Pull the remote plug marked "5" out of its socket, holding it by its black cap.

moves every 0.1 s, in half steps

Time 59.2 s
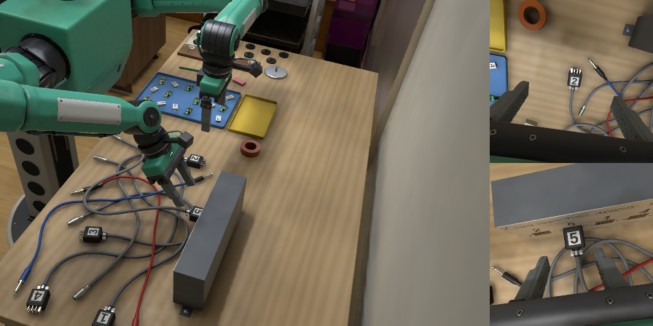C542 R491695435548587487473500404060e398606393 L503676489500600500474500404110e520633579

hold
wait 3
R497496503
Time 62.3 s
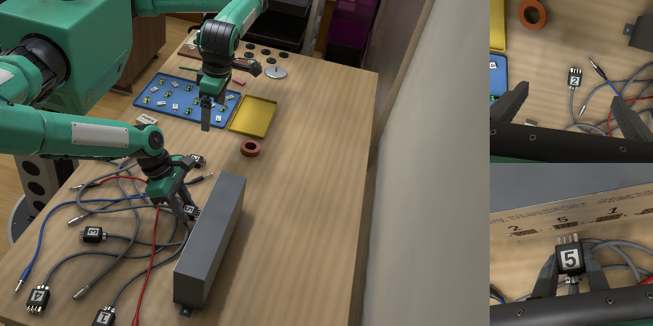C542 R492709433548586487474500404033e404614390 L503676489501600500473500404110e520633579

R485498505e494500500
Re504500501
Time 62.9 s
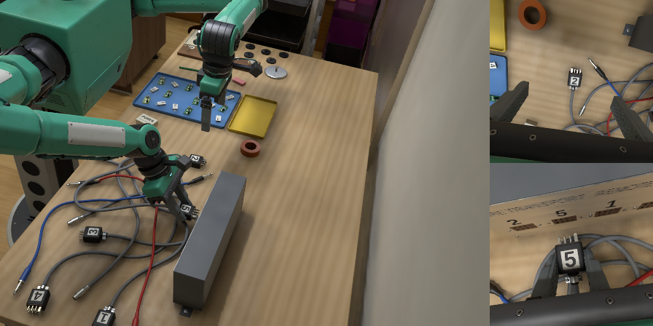C542 R491709433548587487473500404033e403614390 L503676489500600500474500404110e520633579

R504498522
R511500542
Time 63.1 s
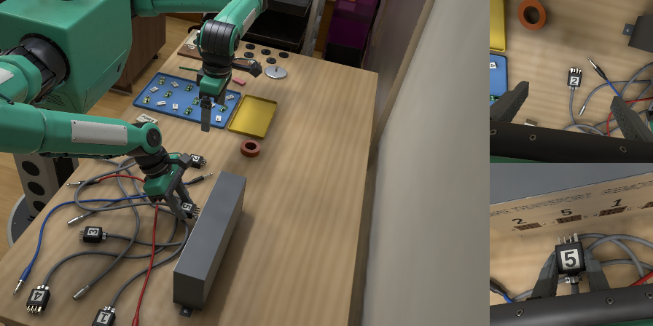C542 R492709436549586487473500404033e405613390 L503676489501600500474500404110e520633579

R512512549
R509524543
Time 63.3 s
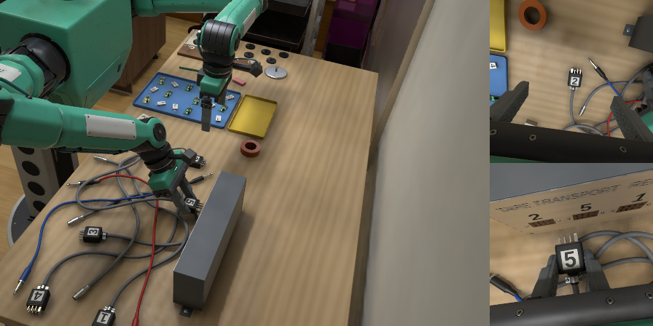C542 R494711441548587487473500404033e412611392 L504676489500600500474500404110e520633579

R504522525
R500516508
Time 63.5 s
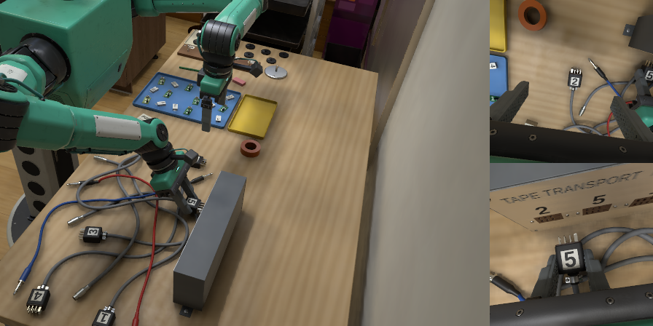C542 R494714443548587487474500404033e417612393 L504676489500600500474500404110e520633579

hold
hold
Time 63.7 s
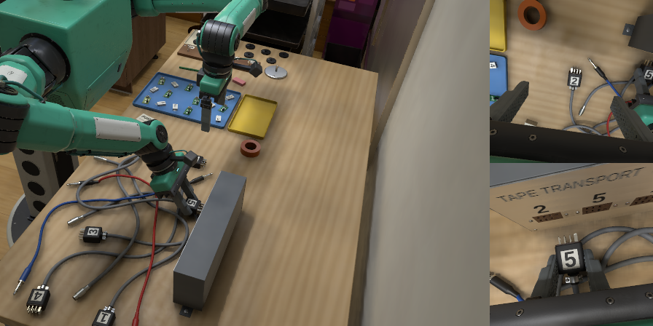C542 R494714443549586487474500404033e417613393 L503676489500600500474500404110e520633579

hold
hold
R499500501499500501527
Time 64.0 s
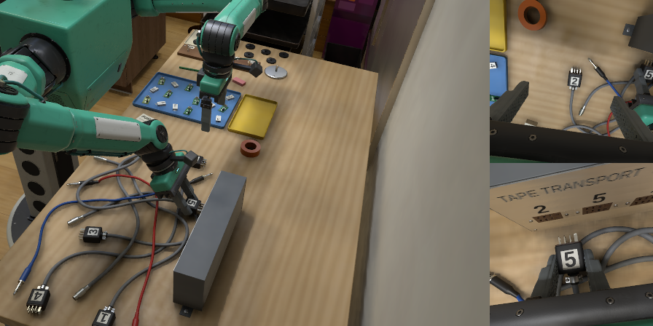C542 R494714443549586487474500404033e417613393 L503676489500600500474500404110e520633579

hold
hold
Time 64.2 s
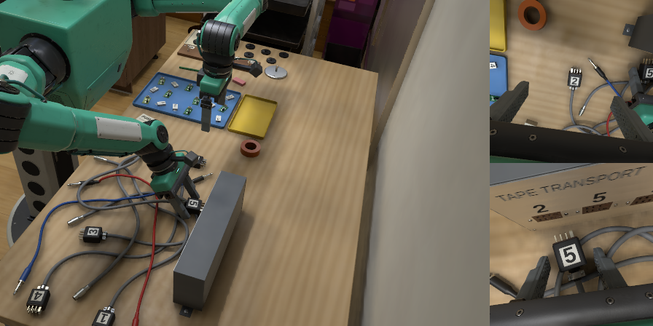C542 R494715443548587487474500404060e418613393 L503676489500600500474500404110e520633579

hold
R497486503
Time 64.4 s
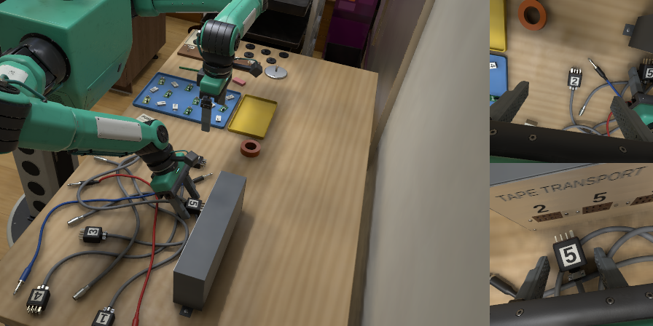C542 R494714443548587487474500404060e418613393 L503676489500600500474500404110e520633579

R490470505
R485446505
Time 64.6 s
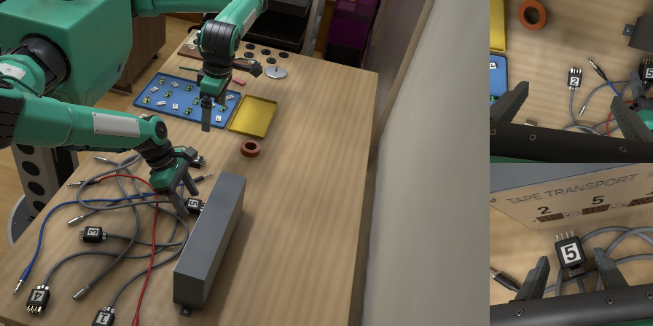C542 R493710443548587487474500404060e416611393 L504676489500600500474500404110e520633579

R479424508e448470504
R476412508
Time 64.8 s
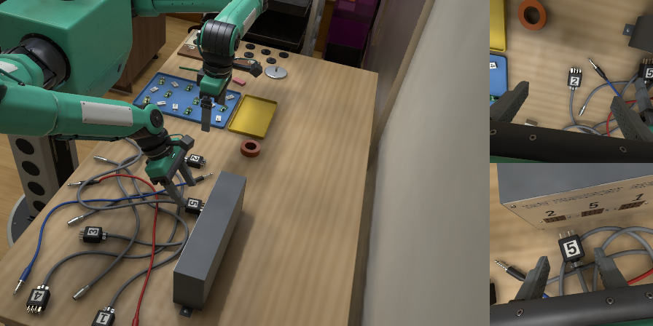C542 R491702444548587487474500404060e410608394 L503676489500600500474500404110e520633579

R476410508
R479420508
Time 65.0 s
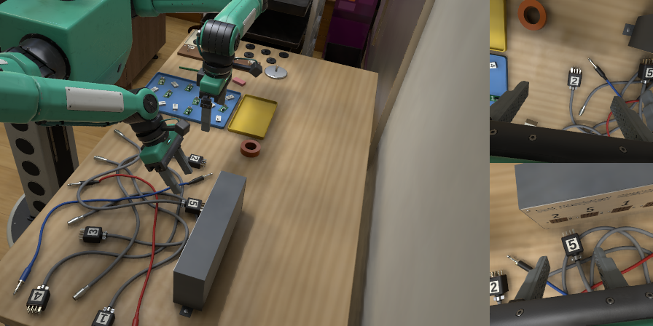C542 R488692445548587487474500404060e402604395 L503676489500600500474500404110e520633579

R483438506
R490462505
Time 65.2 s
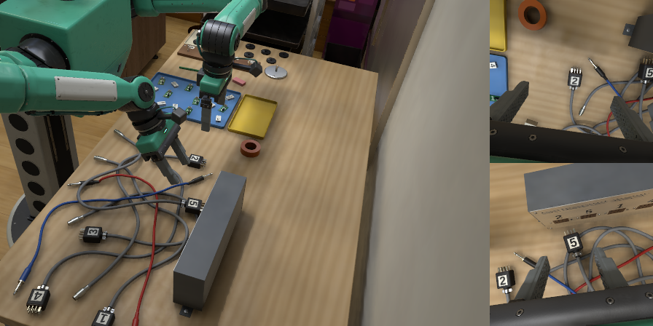C542 R487686445548587487474500404060e397602395 L503676489500600500474500404110e520633579

R494484503
hold
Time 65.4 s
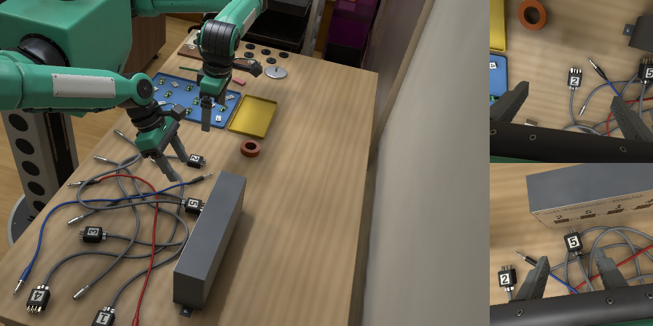C542 R487685445548587487474500404060e396601396 L503676489500600500474500404110e520633579

hold
hold
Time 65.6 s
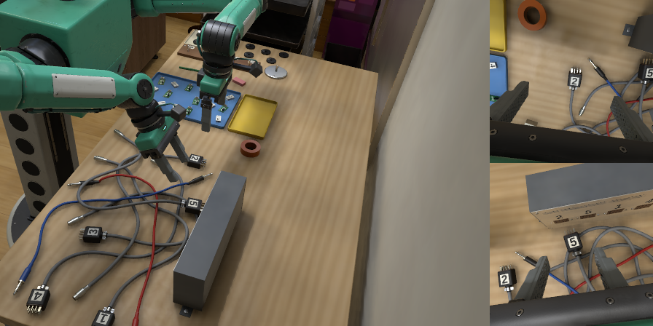C542 R487685445548587487473500404060e396601396 L503676489500600500474500404110e520633579

hold
hold
